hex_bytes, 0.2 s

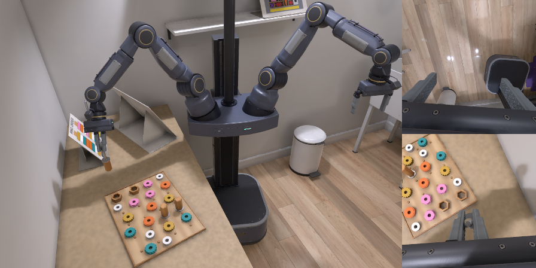R -452 709 941, 4 87 -50, -100 0 -8, 12. L 644 610 1000, 0 100 0, -100 0 -8, 110. Base. Camera 1730, -3 57 82, 100 5 0

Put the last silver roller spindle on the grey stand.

65D8C469975C80191EFF3805800802800800800000800800800
